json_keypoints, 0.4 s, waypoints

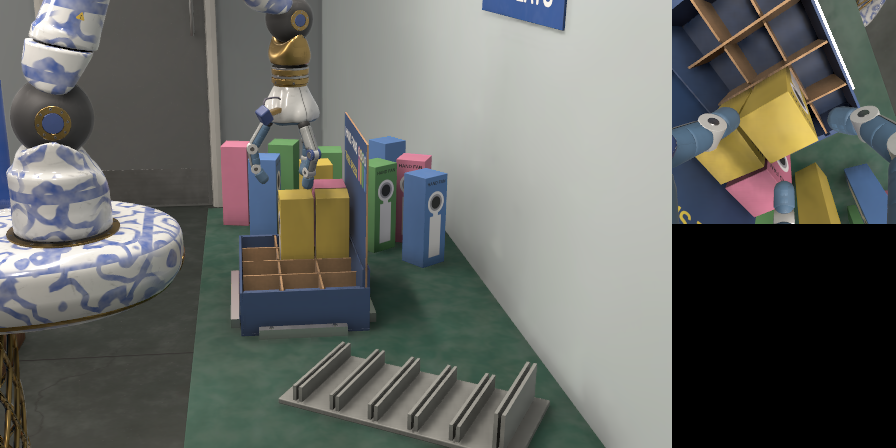R 411 119 210, 0 1 -100, -44 90 1, 75, tips 0 -46 147, 40 22 146, -40 23 147. Base. Camera 244 -1251 569, 17 94 -31, 98 -17 0
{"arm": {"points": [411.3, 117.6, 330.0, 432.3, 76.2, 209.5, 390.4, 161.9, 210.5], "thumb": [0.0, -45.6, 146.6], "index": [39.5, 22.4, 146.4], "middle": [-39.9, 23.1, 146.6]}, "base": [0.0, 0.0, 0.000]}

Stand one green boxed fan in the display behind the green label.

{"arm": {"points": [411.4, 117.7, 341.8, 432.4, 76.0, 221.3, 390.2, 162.2, 222.3], "thumb": [0.0, -46.5, 146.6], "index": [39.5, 22.5, 146.3], "middle": [-40.1, 23.3, 146.6]}}
